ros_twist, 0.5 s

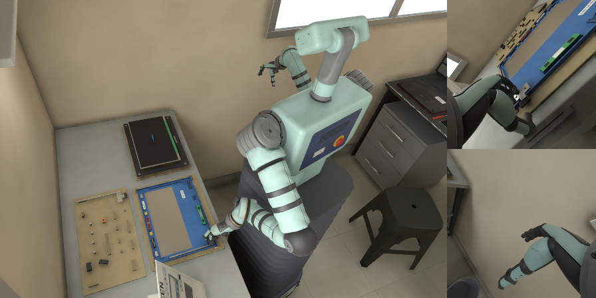R 466 -278 1062, 0 0 -100, 100 0 0, 81, tips 13 -10 103, 18 89 104, 3 90 105. L 4 331 829, 0 1 -100, -26 -97 -1, 28, tips 13 -11 91, 13 -67 90, 5 -36 62. Base. Camera -448 761 2005, 51 -45 -73, -59 -80 9

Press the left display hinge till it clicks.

right_twist: {linear: {x: -0.001, y: -0.001, z: 0.000}, angular: {x: 0.00, y: 0.00, z: 0.00}}
right_gripper: {position: 0.081}
right_thumb: {thumb_x: 0.000, thumb_y: 0.000, thumb_z: 0.000}
right_index: {index_x: 0.000, index_y: 0.000, index_z: 0.000}
right_middle: {middle_x: 0.000, middle_y: 0.000, middle_z: 0.000}
left_twist: {linear: {x: 0.000, y: -0.001, z: -0.018}, angular: {x: 0.00, y: 0.00, z: 0.00}}
left_gripper: {position: 0.028}
left_thumb: {thumb_x: 0.000, thumb_y: 0.000, thumb_z: 0.000}
left_index: {index_x: 0.000, index_y: -0.002, index_z: 0.006}
left_middle: {middle_x: 0.000, middle_y: 0.000, middle_z: 0.000}
cmd_vel: {linear: {x: 0.000, y: 0.000}, angular: {z: 0.000}}
